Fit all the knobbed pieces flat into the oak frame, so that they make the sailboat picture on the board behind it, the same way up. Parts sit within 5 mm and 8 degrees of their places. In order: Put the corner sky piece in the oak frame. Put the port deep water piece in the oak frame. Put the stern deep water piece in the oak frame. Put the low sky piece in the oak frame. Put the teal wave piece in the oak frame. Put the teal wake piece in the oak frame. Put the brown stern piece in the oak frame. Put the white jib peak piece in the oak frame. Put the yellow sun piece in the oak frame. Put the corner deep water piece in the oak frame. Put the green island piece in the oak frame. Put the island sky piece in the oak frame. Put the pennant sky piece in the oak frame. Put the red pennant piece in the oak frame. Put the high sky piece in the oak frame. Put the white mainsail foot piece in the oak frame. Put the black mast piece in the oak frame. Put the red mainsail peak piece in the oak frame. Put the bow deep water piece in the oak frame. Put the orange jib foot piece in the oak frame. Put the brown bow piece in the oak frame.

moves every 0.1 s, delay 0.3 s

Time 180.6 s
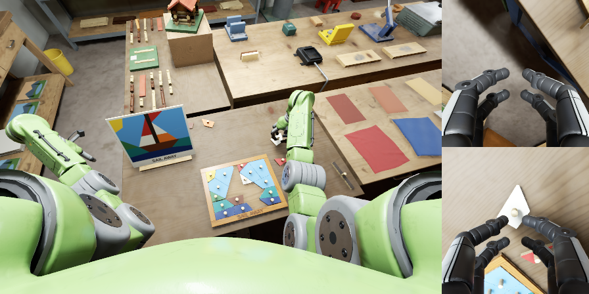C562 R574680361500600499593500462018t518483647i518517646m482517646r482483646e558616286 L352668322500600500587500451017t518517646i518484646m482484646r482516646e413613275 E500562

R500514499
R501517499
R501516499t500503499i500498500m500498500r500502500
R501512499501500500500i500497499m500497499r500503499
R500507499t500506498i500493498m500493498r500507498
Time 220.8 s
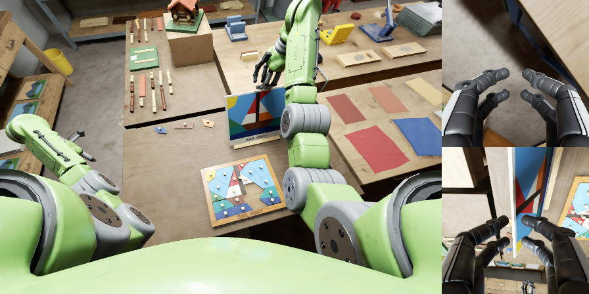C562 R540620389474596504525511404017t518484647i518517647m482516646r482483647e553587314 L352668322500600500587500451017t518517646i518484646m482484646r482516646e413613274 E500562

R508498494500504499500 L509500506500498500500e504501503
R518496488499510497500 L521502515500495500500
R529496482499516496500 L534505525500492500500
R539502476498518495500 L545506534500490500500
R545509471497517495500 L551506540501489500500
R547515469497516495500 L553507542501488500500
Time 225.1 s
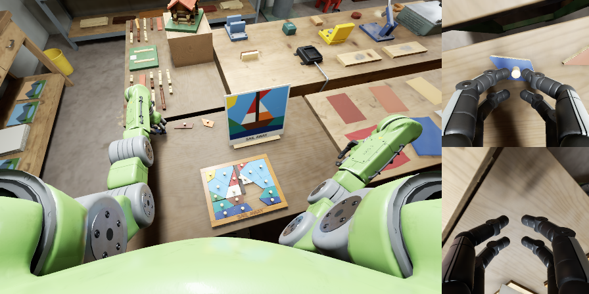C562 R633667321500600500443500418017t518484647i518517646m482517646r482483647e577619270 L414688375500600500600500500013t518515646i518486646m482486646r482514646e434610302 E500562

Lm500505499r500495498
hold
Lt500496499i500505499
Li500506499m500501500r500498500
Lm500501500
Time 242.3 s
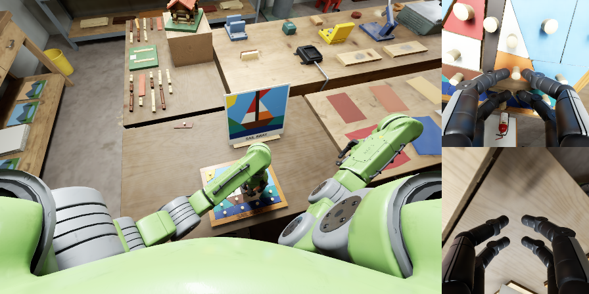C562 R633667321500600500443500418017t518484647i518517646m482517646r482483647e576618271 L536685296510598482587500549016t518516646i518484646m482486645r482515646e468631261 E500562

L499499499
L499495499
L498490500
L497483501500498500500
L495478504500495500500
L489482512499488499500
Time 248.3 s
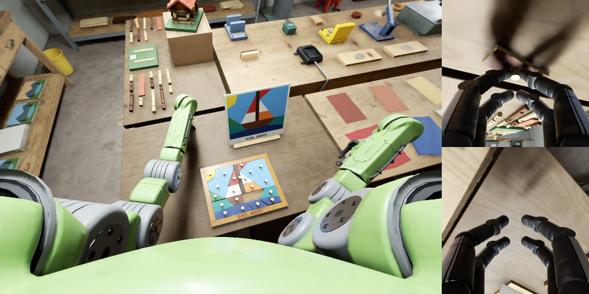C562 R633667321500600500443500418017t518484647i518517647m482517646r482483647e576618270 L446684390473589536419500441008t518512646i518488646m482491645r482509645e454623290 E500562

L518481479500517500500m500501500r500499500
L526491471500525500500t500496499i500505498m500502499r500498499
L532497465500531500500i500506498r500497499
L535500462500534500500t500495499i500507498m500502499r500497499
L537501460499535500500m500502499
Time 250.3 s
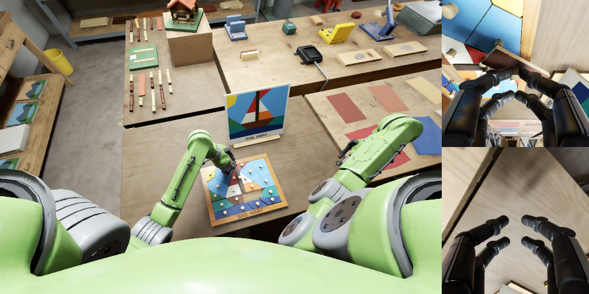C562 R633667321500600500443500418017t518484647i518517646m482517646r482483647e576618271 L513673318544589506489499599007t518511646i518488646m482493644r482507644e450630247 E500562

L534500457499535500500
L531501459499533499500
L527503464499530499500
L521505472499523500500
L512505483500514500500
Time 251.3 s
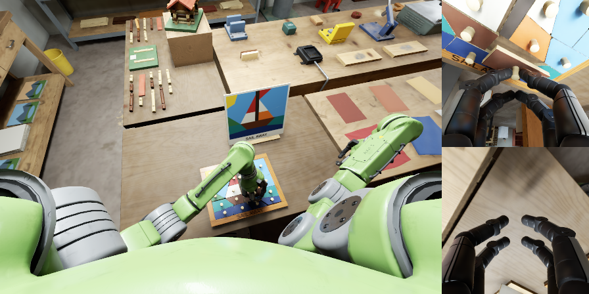C562 R633667321500600500443500418017t518484647i518517647m482517646r482483647e576618271 L536676288534589470567499574007t518511646i518488646m482493644r482507644e458630255 E500562

L499504499500502500500
L498509499500503500500
L498511500
L499509500
L499507499
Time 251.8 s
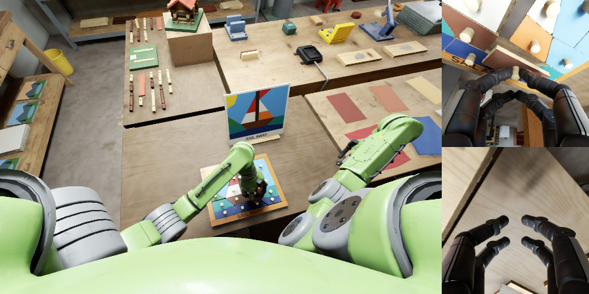C562 R633667321500600500443500418017t518484647i518517646m482517646r482483647e576618271 L536678288533589469569500573007t518511646i518488646m482493644r482507644e459630255 E500562

L499505499
L499505499
L499505499
L499505499
L499504500
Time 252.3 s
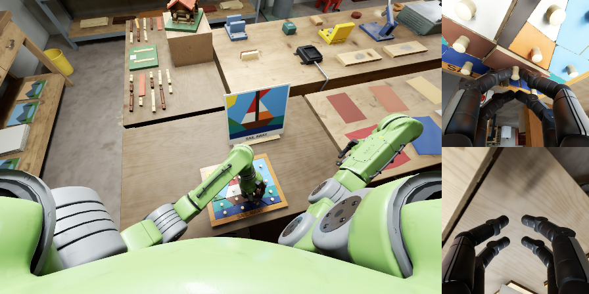C562 R633667321500600500443500418017t518484647i518517647m482517646r482483647e576618271 L536682288533589469569499572007t518511646i518488646m482493644r482507644e459631255 E500562

L499503500
hold
hold
L500500498
Lt500497499i500506498
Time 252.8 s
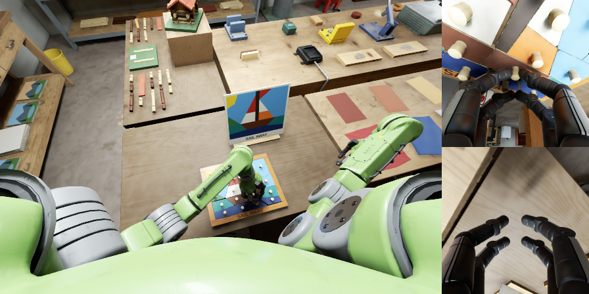C562 R633667321500600500443500418017t518484647i518517646m482517646r482483647e576618271 L536684288533589469569499572007t518511646i518488646m482493644r482507644e459632255 E500562

L500500499t500499500i500502500m500501500r500499500
Lt500501500i500499500m500499500r500501500
Lt500501500i500499500m500498500r500502500
Lt500502500i500498500m500498500r500502500
Lt500503500i500497500m500497500r500503500
Lm500497500r500503500
Lt500502500m500496501r500505501
Lm500495502r500505502
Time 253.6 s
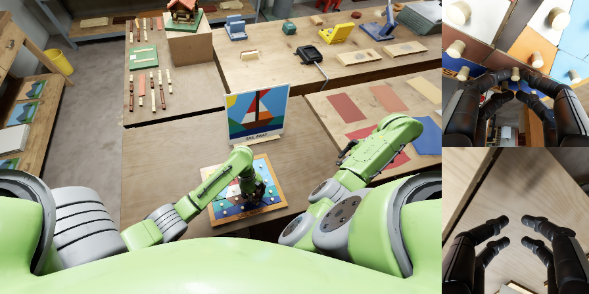C562 R633667321500600500443500418017t518484647i518517646m482517646r482483647e576618271 L537684288533589469569499572012t518514646i518485647m482491644r482509645e459632255 E500562

Lt500501500i500499500m500495502r500505502
Lt500501500
hold
hold
R496498501 L499495499m500499500r500501500
R491495505500499500500 L499490499
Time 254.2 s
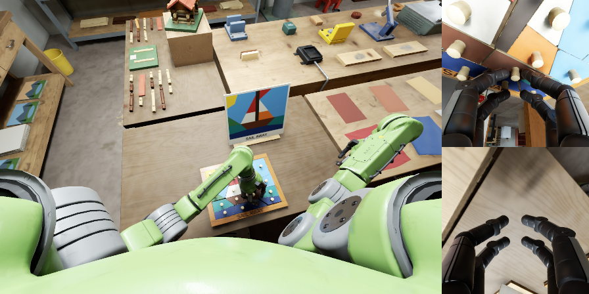C562 R633667321500600500443500418017t518484647i518517646m482517646r482483647e576618271 L537684288533589469569499572017t518517646i518483647m482484646r482516647e459632255 E500562

R481489514501496500500 L497482502500499500500
R470483523502494501500 L494478507500497501500
R460478530502493501500 L485481519501493501500
R454474534502492501500 L477488530502490502500
R452471536502492502500 L469494540502486503500
R453471536502492503500 L464497545502483503500
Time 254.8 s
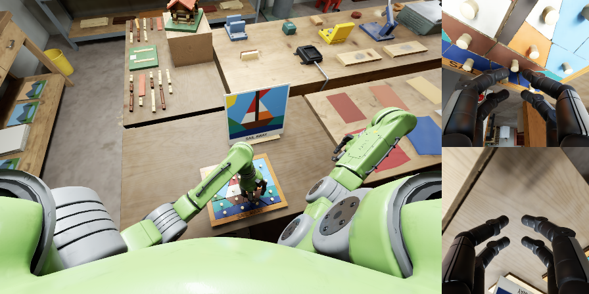C562 R624662329499600502448501415017t518484647i518517646m482517646r482483647e572616273 L535676291533590471567500575017t518517646i518483647m482483646r482517647e458629256 E500562

R455470536502491502500e491478519 L460498547502482503500e497500503
R456470537502491502500e491475520 L458497546502482504500e496503509
R457469537502491503500e495486513 L456497544502481504500e496501510
R457470537502490503500 L455498543501479504500
R457469537502488503500 L454497542501477504500
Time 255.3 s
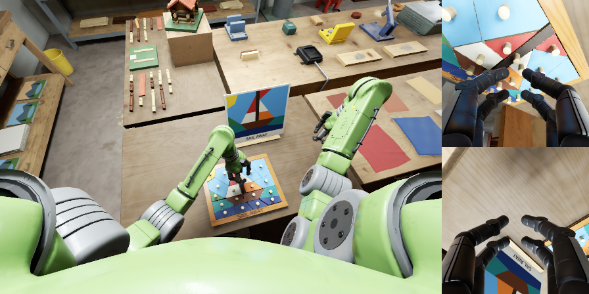C562 R600648348497600504461503408017t518484647i518517646m482517646r482483647e566607282 L518674313536592483544500590017t518517646i518483647m482483646r482517647e456630259 E500562

R456470534502487503500t500497500i500503500m500503500r500497500 L453497540501475505500
R453472530503487503500t500494500i500505500m500505500r500495500 L453497536501473505500
R451473527503487504500t500495500i500505500m500505500 L452496533501471506500
R450474525503488504500 L450496528500470506500
R451475525503490504500 L447496523500471506500
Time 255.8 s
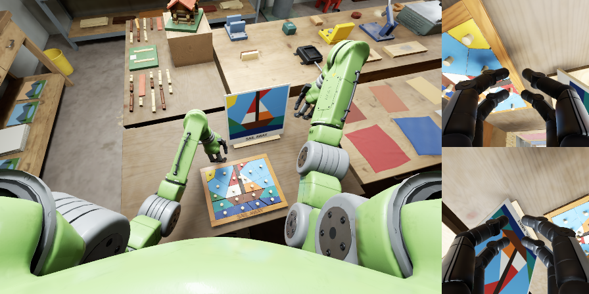C562 R577632367491599506480504402020t518482647i518518646m482518646r482482647e562597295 L494673335533594498504501600017t518517646i518483647m482483646r482517647e453628264 E500562

R452478525503489505500 L444496517499474505500
R454481525503487506500 L441496512499477505500
R461489524502483506500 L439497506498479505500
R470495521502481506500 L438497501498480505500
R482498514502485504500 L439497495497480504500
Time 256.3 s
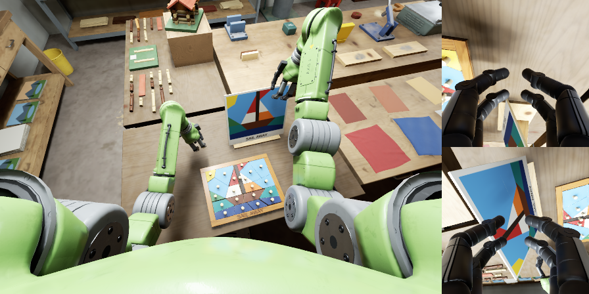C562 R552620381482598507502507400028t518478647i518522647m482522646r482478647e554587307 L467671348523597510456501590017t518517646i518483647m482483646r482517647e450627266 E500562

R492500507502492503500 L440497490497479504500
R498500501502497501500 L441497483497478504500
Re501486497 L442497478497477504500
Re501485497 L443496475497476504500
L444497473496475503500
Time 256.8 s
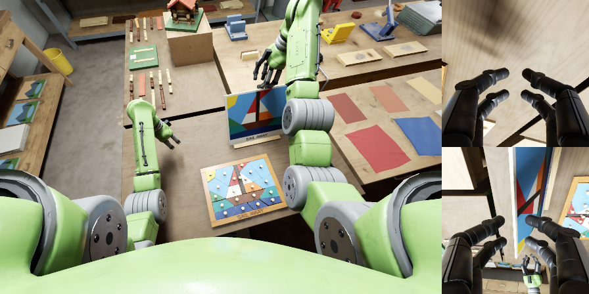C562 R540619389474597503525510404028t518478647i518522647m482522646r482478647e552583314 L435670347512599512426501568017t518517646i518483647m482483646r482517647e444625265 E500562

L443497474496475502500
L442498474495475502500
L441497477495476502500
L440497479496476502500
L437497483496477501500
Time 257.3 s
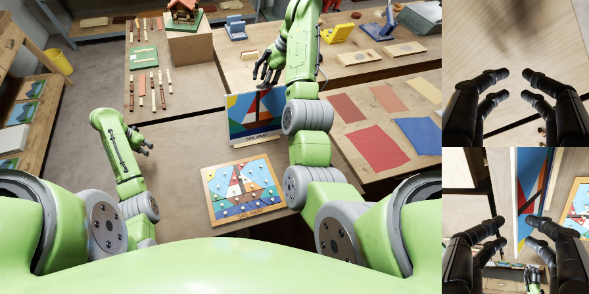C562 R540618390474597504525511404028t518478647i518522647m482522646r482478647e552584315 L405669335504599509405501530017t518517646i518483647m482483646r482517647e439623264 E500562

L437497486496478501500
L442497489496480501500e466492518
Re500484497 L452497492497483501500e481499511
L468497495498489501500e479495510
L483497497499494501500e488493506
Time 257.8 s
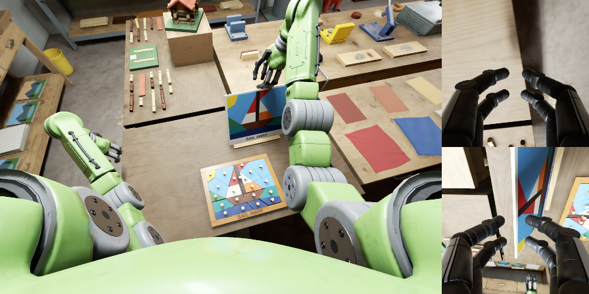C562 R540618390474597504525511404028t518478647i518522647m482522646r482478647e552584314 L373667325501600502401501489017t518517646i518483647m482483646r482517647e424618271 E500562

L495499498
L500498499
hold
hold
hold
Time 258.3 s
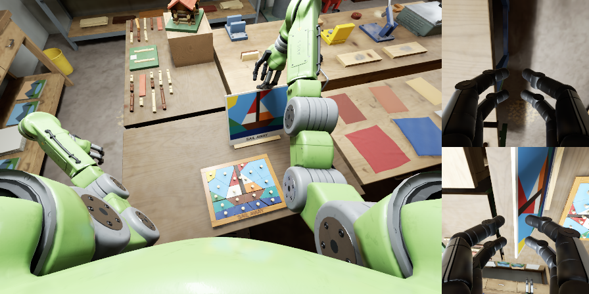C562 R540619390474597504525511404028t518478647i518522647m482522646r482478647e553580313 L361668323500600500403500474017t518517646i518483647m482483646r482517647e418617273 E500562

hold
R502499498
L502499500
hold
hold
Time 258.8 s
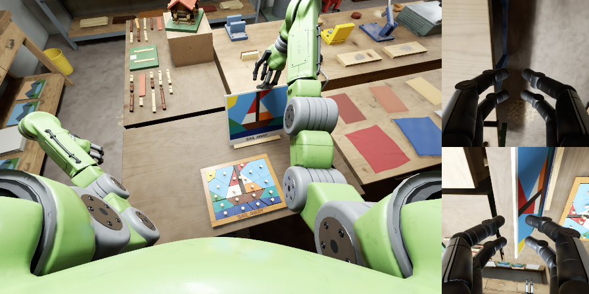C562 R540619390474597504525511404028t518478647i518522647m482522646r482478647e553580313 L361667323500600500403500475017t518517646i518483647m482483646r482517647e418617273 E500562

hold
R501512499
R501525499
R501532499
R502529499t500503500i500497500m500498500r500502500
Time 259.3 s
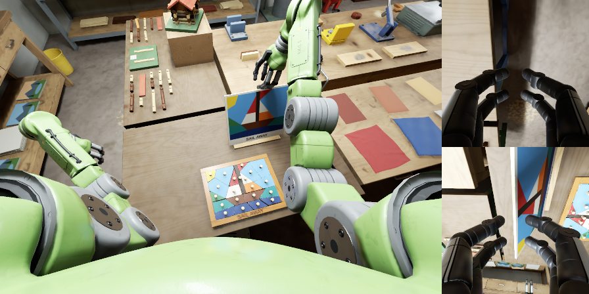C562 R541619390474597504525511404028t518478647i518522647m482522646r482478647e553581313 L361667324500600500403500475017t518517646i518483647m482483646r482517647e418617273 E500562

R502522499t500503499i500496499m500496499r500504499
R501513498t500507498i500489497m500490497r500511497
R501505498t500501500i500498500m500499500r500502500
Rt500505499i500494498m500494498r500506498
Rt500498501i500504502m500504502r500496502
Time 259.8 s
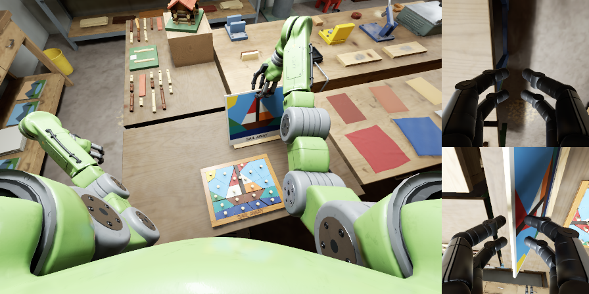C562 R541633390474597504525510404022t518481646i518519646m482519646r482481646e553590312 L361667324500600500403500475017t518517646i518483647m482483646r482517647e418617273 E500562

Rt500500501i500503501m500501501r500500501 L501499499
Rt500502501m500499502r500501502
Rr500504500
Rt500505500m500496500r500505500
Rt500505500m500495500r500505500
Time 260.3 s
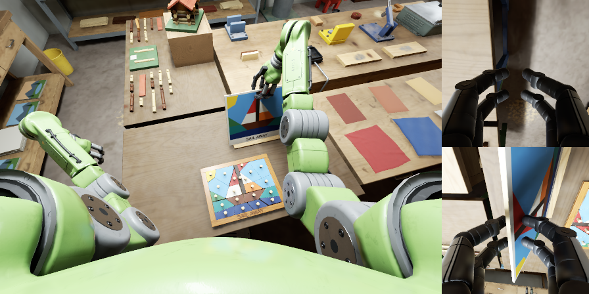C562 R541634390474597504525511404020t518483646i518518646m482517646r482484646e553590312 L361667324500600500403500475017t518517646i518483647m482483646r482517647e418617273 E500562

Rt500505500m500495500r500505500
Rt500505500m500495500r500505500
Rt500505500m500500499r500500499
Rt500503500m500498499r500502499
Rt500503498i500493498m500492497r500509496
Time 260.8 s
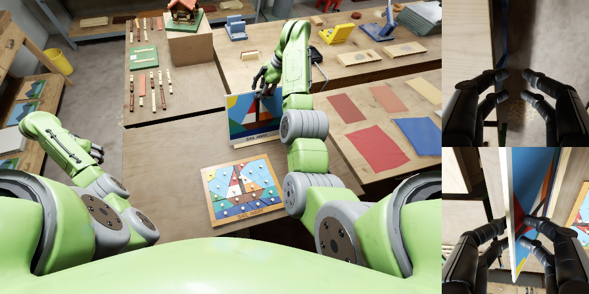C562 R541634390474597504525511404012t518491646i518519646m482512647r482489647e553590312 L361667324500600500403500475017t518517646i518483647m482483646r482517647e418617273 E500562

Rt500507495i500486495m500484493r500516493
Rt500511493i500481492m500478489r500522489
Rt500510495i500483493m500478490r500521490
hold
Rm500479490
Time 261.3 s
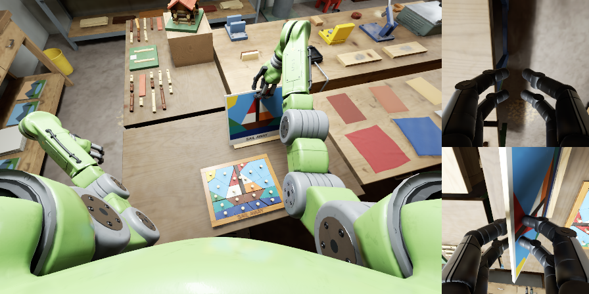C562 R541634390474597504525510404005t518495645i518516645m482511646r482491647e553590312 L361667324500600500403500475017t518517646i518483647m482483646r482517647e418617273 E500562

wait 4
R501498500
hold
hold
hold
R499498498
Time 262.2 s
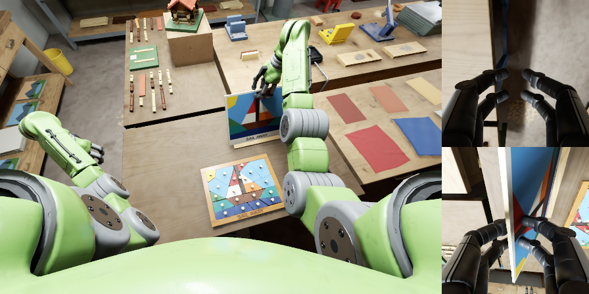C562 R541634390474597503525510404005t518495645i518516645m482511646r482491647e553590312 L361667324500600500403500475017t518517646i518483647m482483646r482517647e418617273 E500562

R496498497
R489499495
R481499493
R472500491i500486495
R466500489
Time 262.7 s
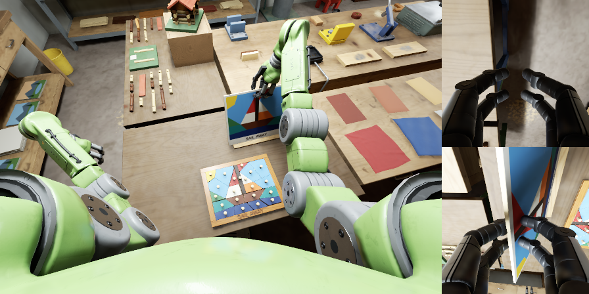C562 R539634389475597503525510404004t518494646i518514645m482511646r482491647e551590312 L361667324500600500403500475017t518517646i518483647m482483646r482517647e418617273 E500562

R463499488
R463499489i500488495
R464499489
R465499489
R465499489
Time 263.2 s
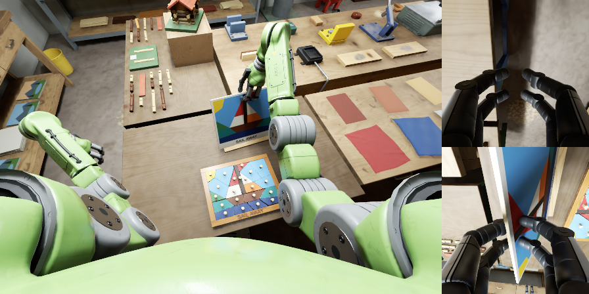C562 R522634385475597503526510404004t518493646i518514645m482511646r482491647e544593308 L361667324500600500403500475017t518517646i518483647m482483646r482517647e418617273 E500562

R465499489
R465499489
R464499489
R464498489
R464498489
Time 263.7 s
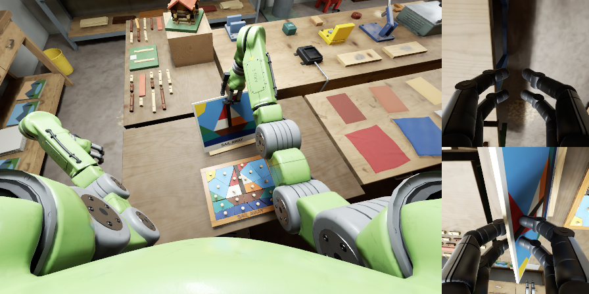C562 R503634380475597503526510404004t518493646i518514645m482511646r482491647e535596306 L361667324500600500403500475017t518517646i518483647m482483646r482517647e418617273 E500562

R465499489
R465499489
R465499490
R464498489
R464498489
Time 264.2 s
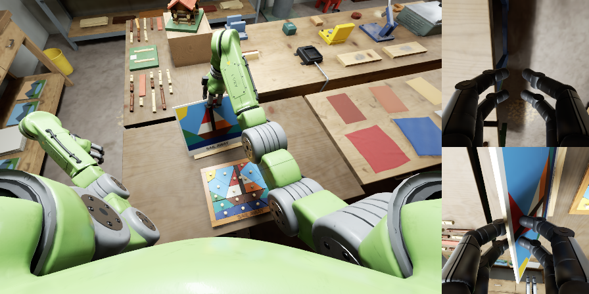C562 R483634375475597503526509404004t518493646i518513645m482511647r482492647e526597304 L361667324500600500403500475017t518517646i518483647m482483646r482517647e419617273 E500562

R465498489
R465499489
R465499489
R465499489t500512494i500489496
R465498489
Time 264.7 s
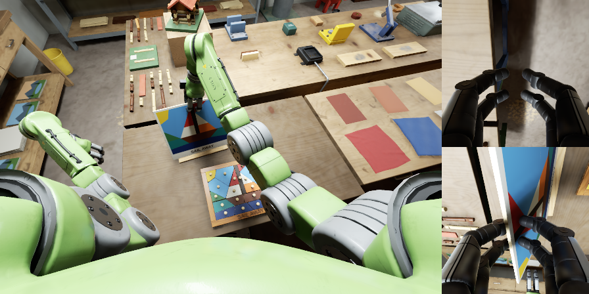C562 R464634370475597503526509404004t518493646i518513645m482511646r482492647e516595303 L361667324500600500403500475017t518517646i518483647m482483646r482517647e419617273 E500562

R465498489
R464498489
R464499489
R465499489
R466498489
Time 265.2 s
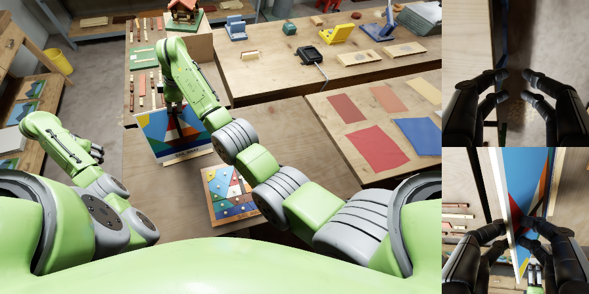C562 R445634365475597503526509404004t518493646i518513645m482511647r482492647e506592303 L361667324500600500403500475017t518517646i518483647m482483646r482517647e419617273 E500562

R466498490
R470498491
R476498492
R485498494
R494499497
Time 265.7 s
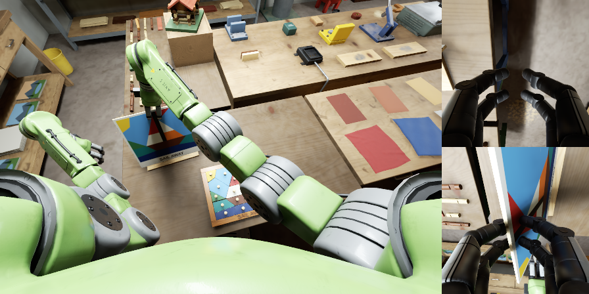C562 R427634360475597502526509404004t518493646i518513645m482511647r482492647e496584302 L361667324500600500403500475017t518517646i518483647m482483646r482517647e419617273 E500562

hold
R501499499501500501500
hold
hold
Rt500509495i500492497m500483492r500515492
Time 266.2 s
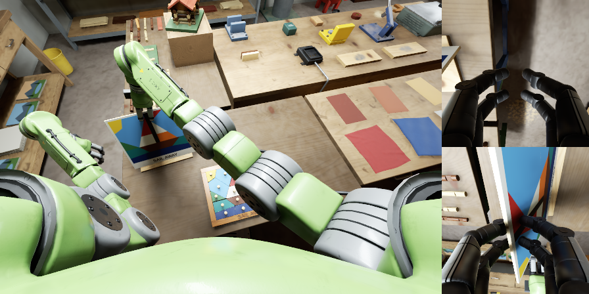C562 R423634359475597503526509404004t518493646i518513645m482511647r482492647e493581302 L361667324500600500403500475017t518517646i518483647m482483646r482517647e419617273 E500562

Rt500503499i500497500m500494498r500505498
Rt500499500i500501500m500501500r500499500
Rt500499500r500499500
Rt500499500i500502500m500502500r500499500
Rt500498499i500503500m500503500r500498499
Rt500494499i500506500m500505500r500494499
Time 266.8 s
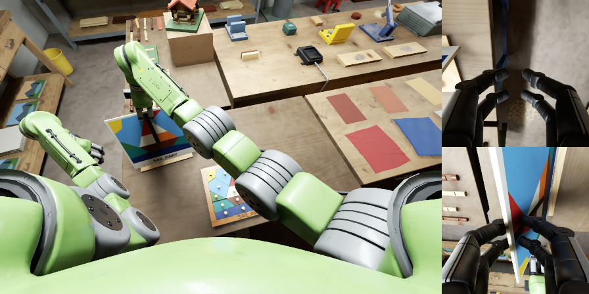C562 R423634359475597503526510404007t518491646i518514645m482512647r482490647e493581302 L361668324500600500403500475017t518517646i518483647m482483646r482517647e419617273 E500562

Rt500492500i500505501m500503500r500493499
Rt500495501i500503501m500502500r500495500
Ri500500501r500498500
R502498498i500498501
R502492498i500497500
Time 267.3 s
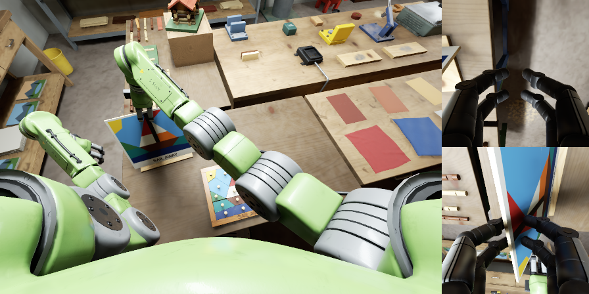C562 R423634359474597504525510404020t518484646i518520646m482516647r482483646e493582302 L361667324500600500403500475017t518517646i518483647m482483646r482517647e419617273 E500562

R502485498i500497500
R501474499
R502468498i500499500r500501500
R502470498
R502478498
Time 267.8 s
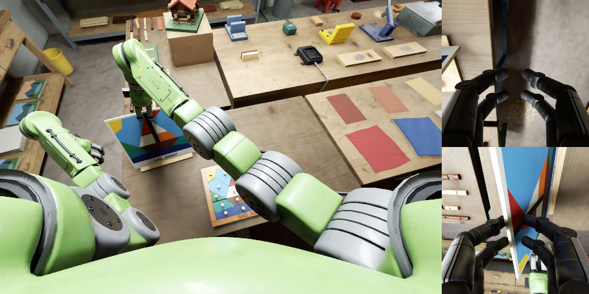C562 R423630359474597504525510404018t518483647i518517646m482517647r482482646e493579302 L361668324500600500403500475017t518517646i518483647m482483646r482517647e419617273 E500562

R502487498
hold
hold
hold
hold
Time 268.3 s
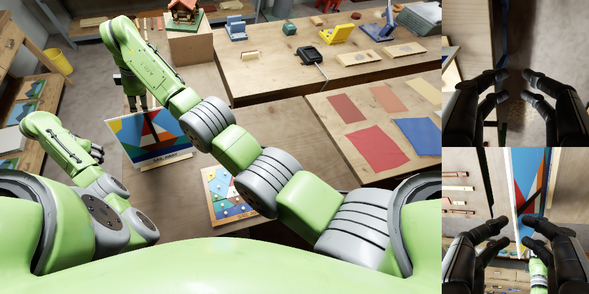C562 R423619359474597504525510404018t518483647i518517646m482517647r482483646e493574303 L361667324500600500403500475017t518517646i518483647m482483646r482517647e419617273 E500562

hold
hold
R503500497
hold
R502499498
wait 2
R506499498500502500500
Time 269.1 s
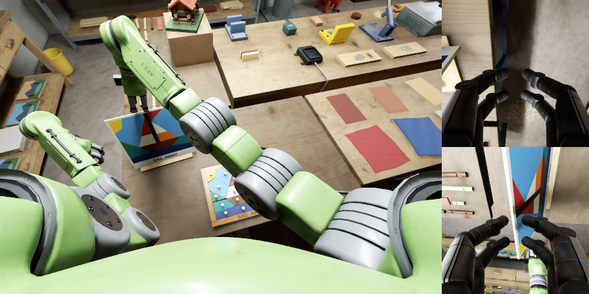C562 R423619359474597503525510404018t518483647i518517646m482517647r482483646e493574302 L361667324500600500403500475017t518517646i518483647m482483646r482517647e419617273 E500562

R512500497500504500500
R526501495500510499500
R540502493500516498500
R554505493499521498500
R562508495498523498500t500497500i500503500m500503500r500497500
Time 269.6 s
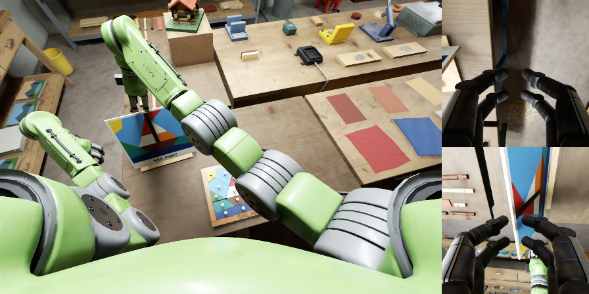C562 R426619358475597505521510403018t518483647i518517646m482517647r482483646e496580301 L362668324500600500403500475017t518517646i518483647m482483646r482517647e419617273 E500562

R564511497498523497500
R564515498498523496500
R562520497497523496500t500497500i500503500m500503500r500497500
R561523494497523497500
R560526491497523497500t500496500i500505500m500504500r500495500
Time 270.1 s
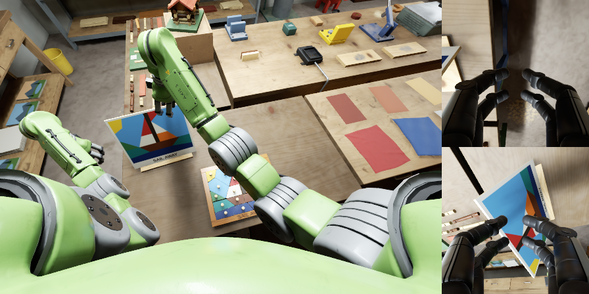C562 R455623357480597513484509402022t518481647i518519646m482519647r482481646e512597294 L361667324500600500403500475017t518517646i518483647m482483646r482517647e419617273 E500562

R559529489497524497500t500498500i500503500r500497500
R559530489497525497500t500495500i500505500m500505500r500495500
R560531490497524497500t500498500i500502500m500503500r500498500
R561530493496521498500t500495500i500505500m500505500r500495500
R562529497496518498500t500498500i500502500m500502500r500498500
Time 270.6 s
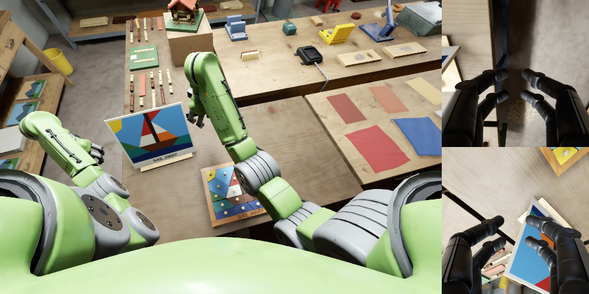C562 R485636353490598515445507417031t518476647i518524646m482524647r482476646e528611283 L361668324500600500403500475017t518517646i518483647m482483646r482517647e419617273 E500562

R563525501497514498500t500495500i500506500m500506500r500494500
R564521503497511498500t500498500i500502500m500502500r500498500
R565517504497507499500t500494500i500506500m500506500r500494500
R565514505497504499500t500498500i500502500m500502500r500498500
R565510506498501499500t500494500i500506500m500506500r500494500
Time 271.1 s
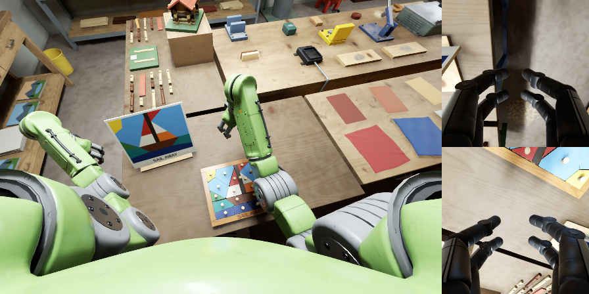C562 R517650352496599512421504438043t518470647i518530646m482530647r482470647e541619276 L361668324500600500403500475017t518517646i518483647m482483646r482517647e418617274 E500562

R564508507498499498500t500498500i500502500m500502500r500498500
R563509509497498498500t500494500i500506500m500506500r500493500
R563510510497498498500t500498500i500503500m500503500r500497500
R561514507497498499500t500494500i500507500m500507500r500493500
R559517503497497498500t500498500i500503500m500503500r500498500
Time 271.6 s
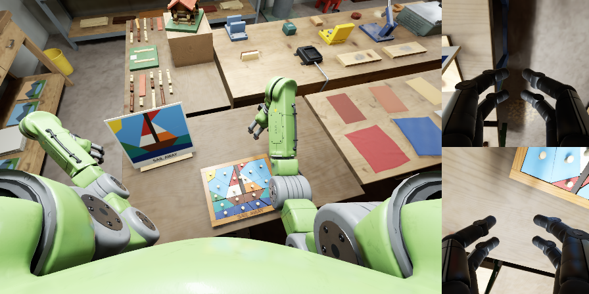C562 R550656355498600507419502441054t518465647i518535646m482535647r482465647e551619279 L361667324500600500403500475017t518517646i518483647m482483646r482517647e418617274 E500562

R553518497497496498500t500494500i500506500m500506500r500494500
R545516494498496498500t500498500i500503500m500502500r500498500
R529511494t500494500i500506500m500506500r500494500
R516505496500499499500
Rr500496500
